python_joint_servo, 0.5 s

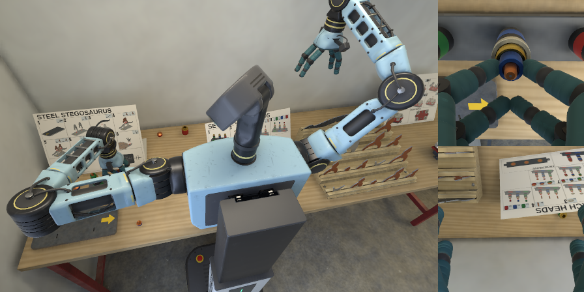R joints 7 139 25 86 143 -115 -72, 328 -341 532, 0 0 -100, 0 100 0, 112, tips 19 -66 131, 19 66 131, -19 66 131, -19 -66 131. L joints 71 110 -81 131 -91 79 -68, 298 422 134, 0 1 -100, 0 -100 -1, 15, tips 19 16 130, 19 -16 130, -19 -7 127, -19 6 127. Torso joints 778. Base. Camera -317 171 922, 65 -18 -74, -21 -98 5
right.servo_j([0.124, 2.427, 0.431, 1.510, 2.503, -2.014, -1.262])
right.gripper.move(0.112)
right.move_thumb(0.019, -0.066, 0.131)
right.move_index(0.019, 0.066, 0.131)
right.move_middle(-0.019, 0.066, 0.131)
right.move_ring(-0.019, -0.066, 0.131)
left.servo_j([1.244, 1.917, -1.413, 2.282, -1.591, 1.387, -1.192])
left.gripper.move(0.015)
left.move_thumb(0.019, 0.016, 0.130)
left.move_index(0.019, -0.016, 0.130)
left.move_middle(-0.019, -0.007, 0.127)
left.move_ring(-0.019, 0.006, 0.127)
torso.move(0.778)
base.move(0.000, 0.000, 0.000)

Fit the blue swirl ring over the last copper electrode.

left.servo_j([1.243, 1.916, -1.415, 2.282, -1.593, 1.385, -1.191])
left.gripper.move(0.028)
left.move_thumb(0.019, 0.023, 0.130)
left.move_index(0.019, -0.023, 0.130)
left.move_middle(-0.019, -0.017, 0.129)
left.move_ring(-0.019, 0.016, 0.129)
